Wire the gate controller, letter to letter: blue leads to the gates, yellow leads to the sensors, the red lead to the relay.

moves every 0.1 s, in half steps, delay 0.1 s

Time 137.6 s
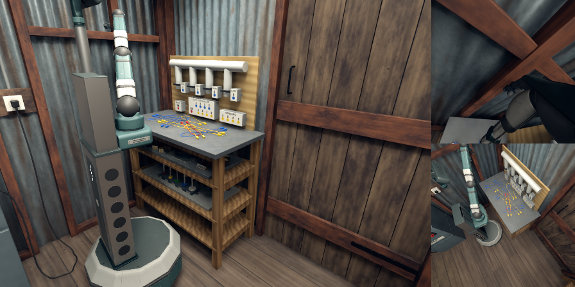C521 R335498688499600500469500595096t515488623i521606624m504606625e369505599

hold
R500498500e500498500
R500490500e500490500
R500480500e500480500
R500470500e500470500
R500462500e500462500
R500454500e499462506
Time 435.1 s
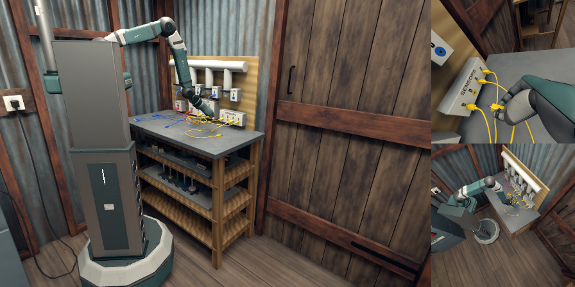C521 R499598625527555579563551442001t516535624i516557626m507545564e436474587

R580548527502504502500
R561532529
R545518528500498500500
R529508520
R516504513
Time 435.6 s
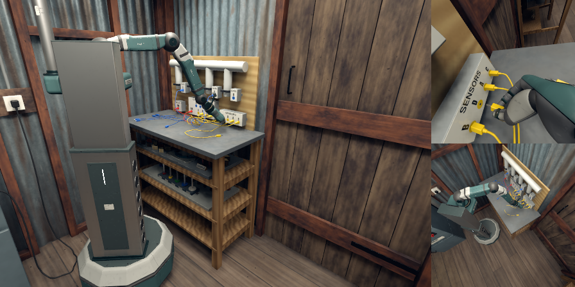C521 R514606632527555579562552442001t517535624i516557626m507545564e439488588

R507502506
hold
hold
hold
R502498500495496503500
R504498501489492506500
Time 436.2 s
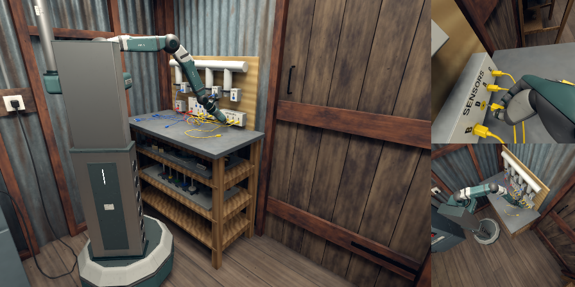C521 R515606633527556579562552442001t517535624i516557626m507545564e439489588

R505496503484486509500
R507496504481484512500
R507496504483486513500
R506498501488488510500
hold
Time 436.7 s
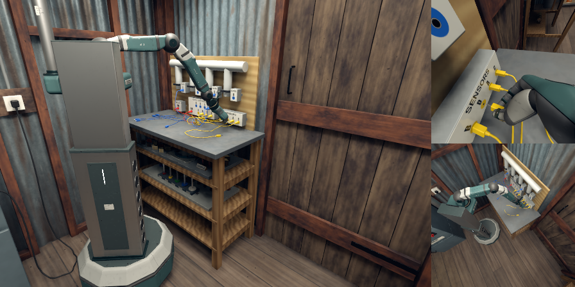C521 R516606633513568572564550442001t517535624i516557625m507545564e439488588

hold
R500500500500500500500t499520493m500500499
hold
hold
R502500502498496500500
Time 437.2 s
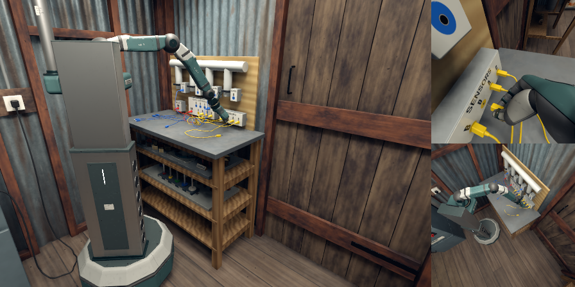C521 R516606633511569571565550442001t517535625i516557625m507545563e439488588

R503502505496494499500
R503502505496494499500
R504500503
R504498503500500500500
R505498505
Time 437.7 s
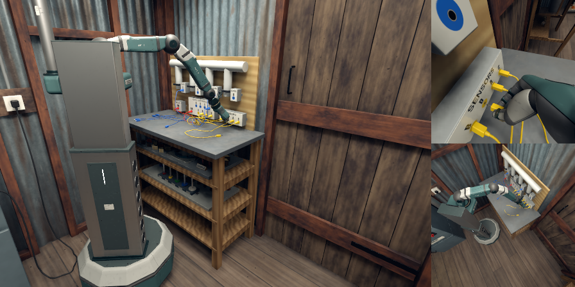C521 R517606634508571570567548443001t517535625i516557625m507545563e439489588

R508500510
R510500510
hold
R504498503500500500500
hold
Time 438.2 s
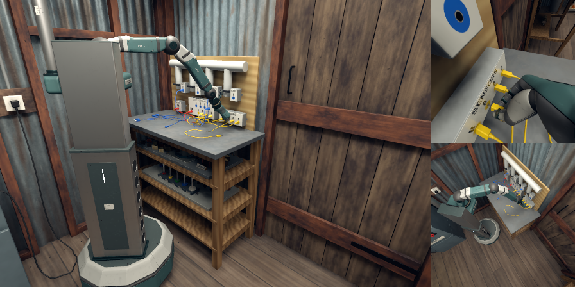C521 R518606636508571570566549443001t516535625i516557625m507545563e439491589

hold
R505500505t500529487i505473487
R506498509t501531486i506471485
R514496521500498500500
R520494531500496500500
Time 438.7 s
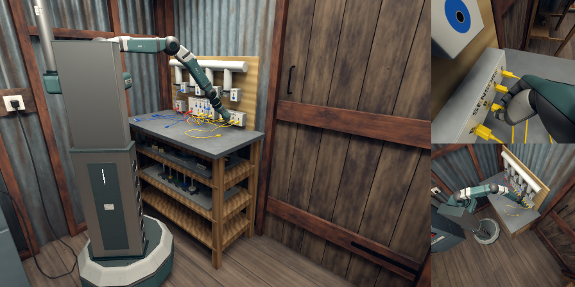C521 R518606636508571570566549443000t515535624i516557625m507545563e439492589

R517494526
Rt506530486i506470484
hold
R502498513
Rt509532484i507467482
